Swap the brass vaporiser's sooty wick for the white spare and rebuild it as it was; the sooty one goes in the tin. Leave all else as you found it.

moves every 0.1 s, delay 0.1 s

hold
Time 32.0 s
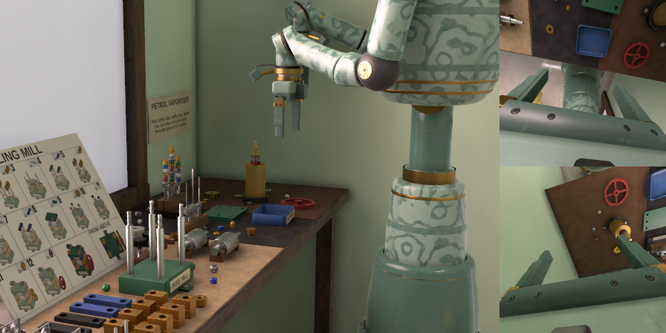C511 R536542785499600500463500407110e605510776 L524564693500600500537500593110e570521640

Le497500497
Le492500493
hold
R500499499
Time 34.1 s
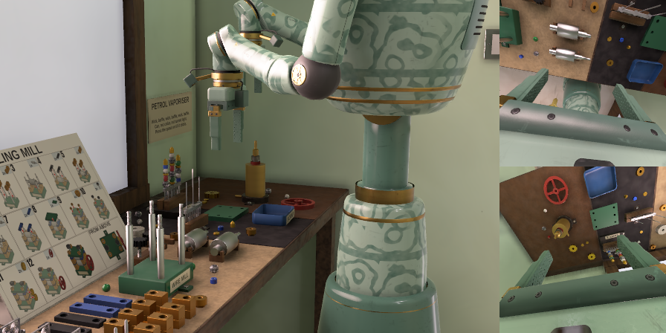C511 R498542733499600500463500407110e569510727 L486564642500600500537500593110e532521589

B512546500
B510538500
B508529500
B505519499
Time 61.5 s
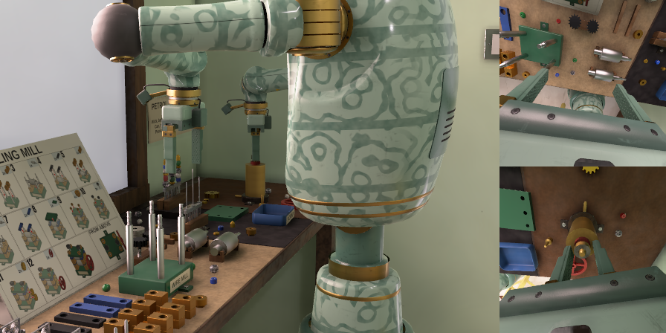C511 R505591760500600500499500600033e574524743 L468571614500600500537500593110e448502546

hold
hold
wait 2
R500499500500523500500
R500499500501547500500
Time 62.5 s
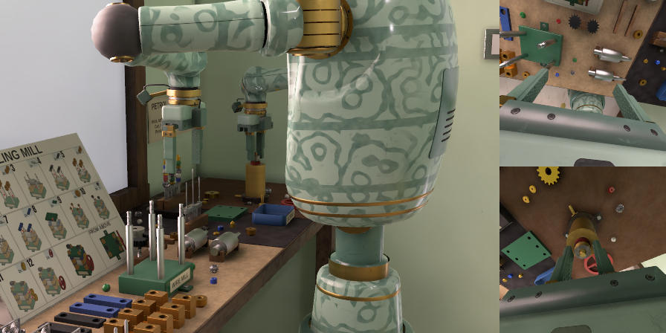C511 R504591760500600500568500573033e574523744 L468571614500600500537500593110e448502546

R501500500501555500500
R500499500501555500500
R500499500500556500500
R500500499500556500500
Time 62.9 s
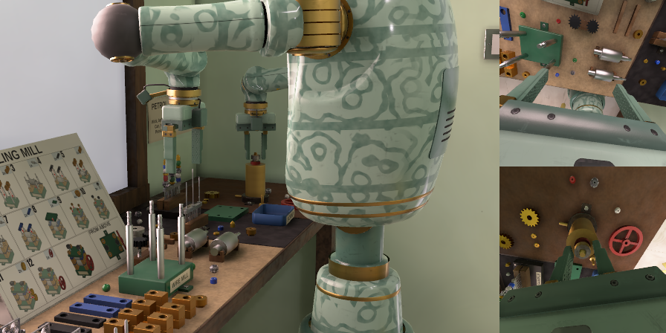C511 R504591760500600500600500498033e574522744 L468571614500600500537500593110e448502546

R500500500501555499500
R500499500501555499500
R500499499500555500500
R501500499500556500500
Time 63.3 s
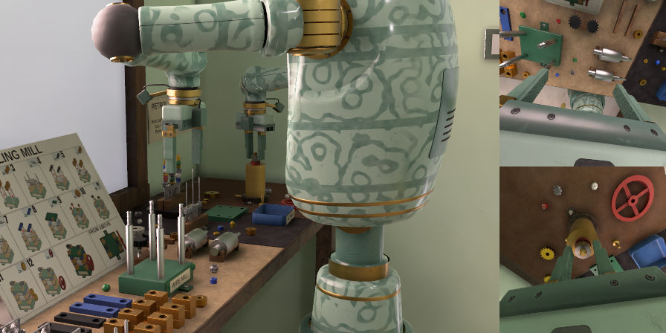C511 R504591760501600500566500425033e573522744 L468571614500600500537500593110e448502546

R501500500501556500500
R500500500501555500500
R500499500501555500500
R500499500500556500500
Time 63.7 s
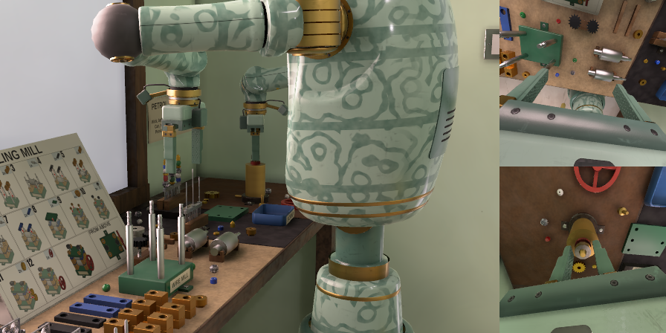C511 R504591760500600500488500401033e573521745 L468571614500600500537500593110e448502546

R500499499500556500500
R501500499501555500500
R501500500501555500500
R500499500500556500500
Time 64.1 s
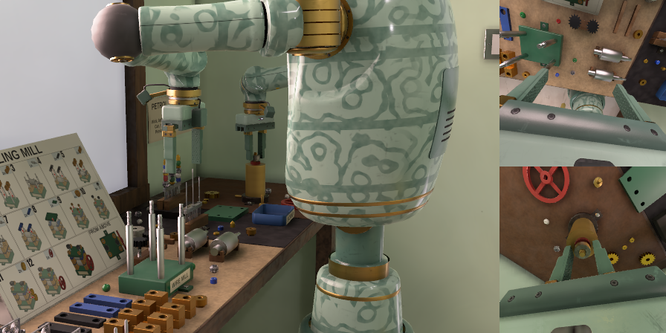C511 R504591760500600500418501442033e573520745 L468571614500600500537500593110e448502546

R500499500500556500500
R500499500501555500500
R500500500501555500500
R500500500501552500466
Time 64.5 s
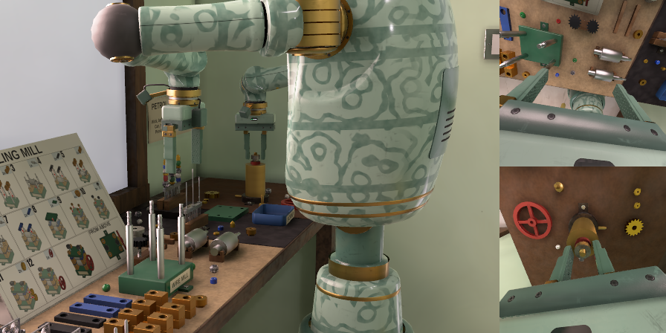C511 R504591760500600500403500522033e573519745 L468571614500600500537500593110e448502546

R501499500500533500500
hold
hold
hold
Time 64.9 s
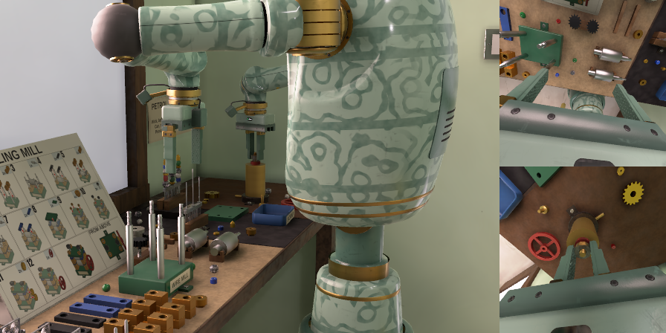C511 R504591760500600500425500566025e573519745 L468571614500600500537500593110e448502546

R500499500
R500499500501496500500
R500499500500477500500
R500499500500456500500
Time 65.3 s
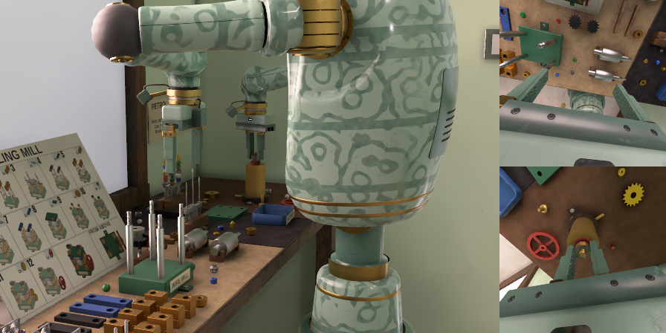C511 R504591760500600500421500561025e573519745 L468571614500600500537500593110e448502546

R500499500500446500500
R500499500499445500500
R501499500499445500500
R501499500499444500500
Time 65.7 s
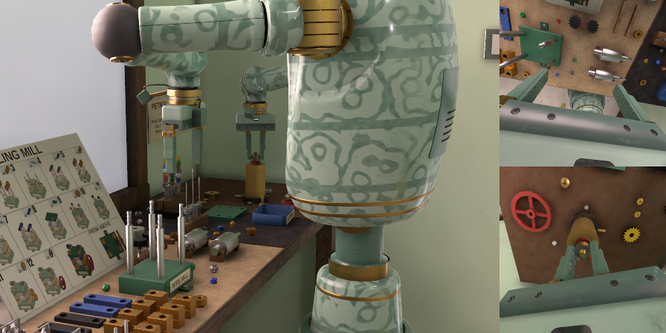C511 R504591760500600500401500486025e573520745 L468571614500600500537500593110e448502546

R500499500499444500500
R500499500499445500500
R500499500499445500500
R500499500499444500500
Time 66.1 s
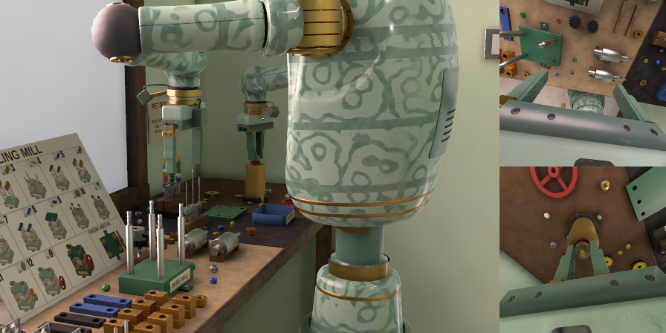C511 R504591760500600500444500417024e573520745 L468571614500600500537500593110e448502546

R500499500499444500500
R500499500499445500500
R500499500499445500500
R500499500499444500500
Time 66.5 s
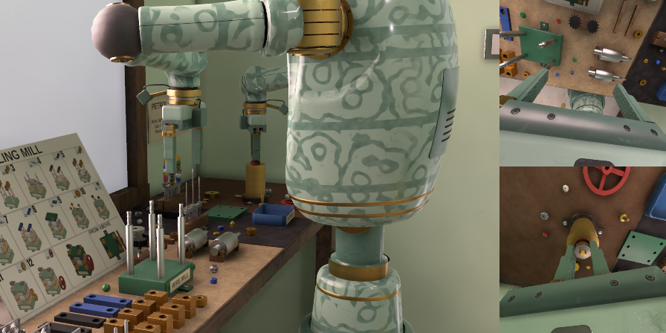C511 R504591760500600501524501403024e574521744 L468571614500600500537500593110e448502546

R500499500499444500500
R501499500499444500500
R501499500499445500500
R501499500499445499500
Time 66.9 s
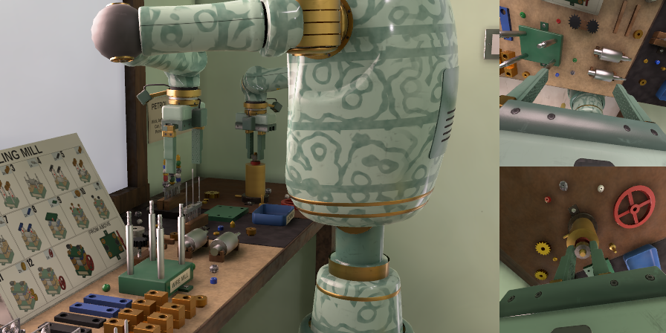C511 R504591760500600501588501453024e574522744 L468571614500600500537500593110e448502546

R500499500499444499500
R500499500499444499500
R501499500499444500500
R501499500500444500500
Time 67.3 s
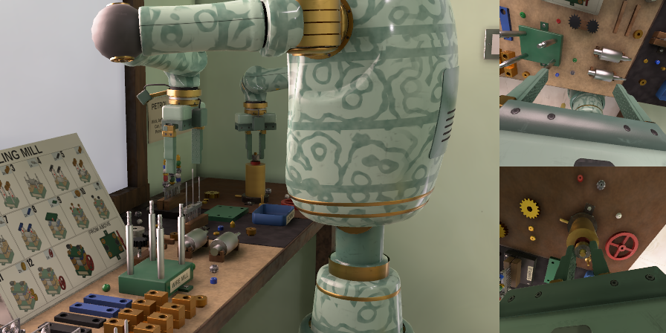C511 R504591760500600500594500534024e574523744 L468571614500600500537500593110e448502546

R501499500500445500500
R500499500499445500500
R500499500499444500500
R500499500499448500510
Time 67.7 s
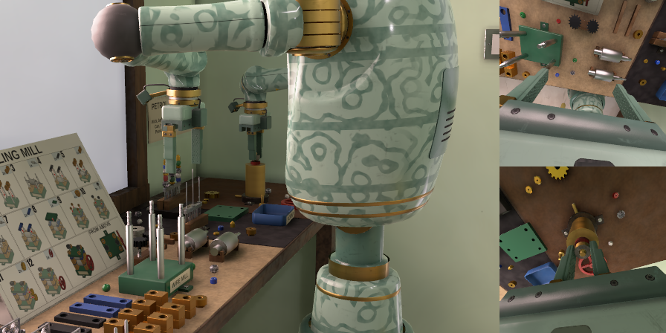C511 R504591760500600500538500593024e574524743 L468571614500600500537500593110e448502546

R501499500499468500509
R501500499499489500500
hold
hold
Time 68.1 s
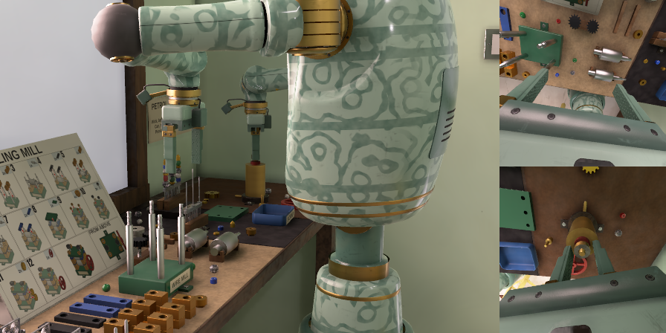C511 R504591760500600500499500600033e574525743 L468571614500600500537500593110e448502546

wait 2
R500499500501523500500
R500499500501546500500
R500499499501555500500
R501500499500556500500
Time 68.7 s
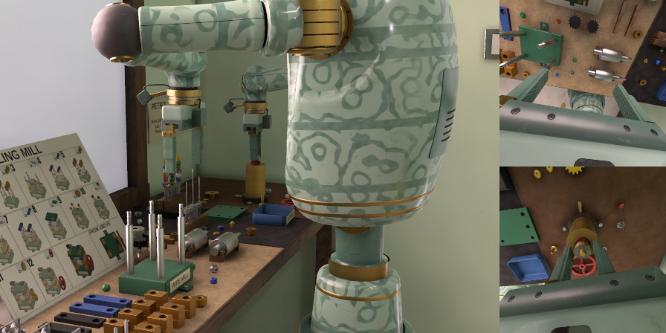C511 R504591760500600500533500595033e574524743 L468571614500600500537500593110e448502546

R500500500500555500500
R500499500501555500500
R500499500501556500500
R501499500501556500500
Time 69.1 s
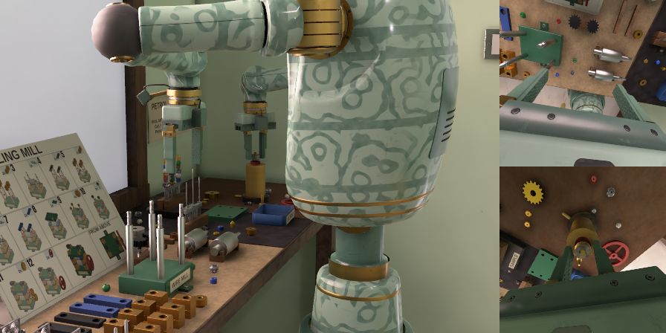C511 R504591760500600500592500539033e574523744 L468571614500600500537500593110e448502546

R501500500500555500500
R500500500500555500500
R500499500501555500500
R500499500501556499500
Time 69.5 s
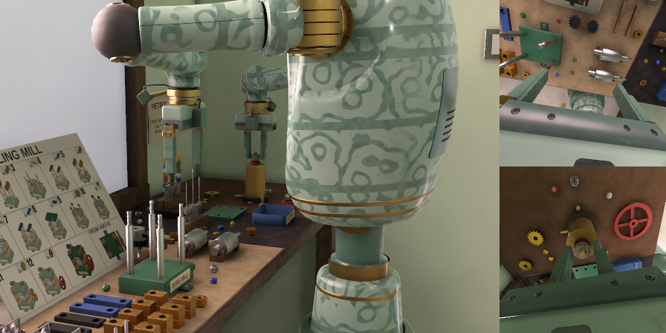C511 R504591760500600500591500458033e574522744 L468571614500600500537500593110e448502546

R500500499500556500500
R500500499500555500500
R501499500500555500500
R500499500501556500500
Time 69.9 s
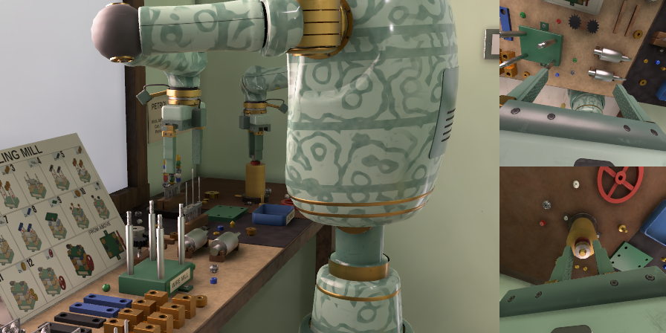C511 R504591760500600500530500404033e574521744 L468571614500600500537500593110e448502546

R500500499501556500500
R500500499500555500500
R501499500500555500500
R501499500500555500500
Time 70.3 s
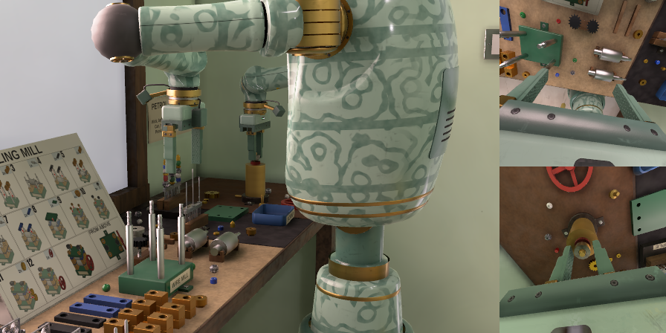C511 R504591760500600500449500414033e574521745 L468571614500600500537500593110e448502546

R500500500501556500500
R500500500501556500500
R500499500500555500500
R501499500500555500500
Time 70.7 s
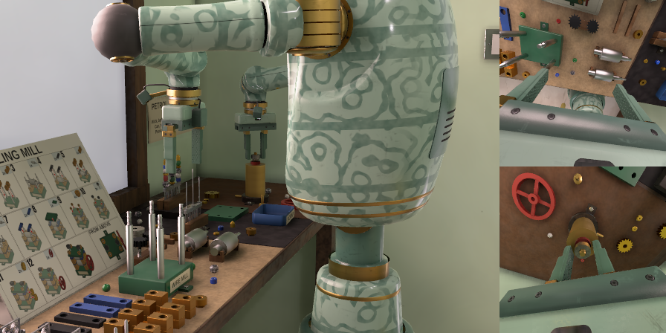C511 R504591760500600500402500481033e573520745 L468571614500600500537500593110e448502546

R501499500501555500500
R500499499501552500466
R500500499500533500500
hold
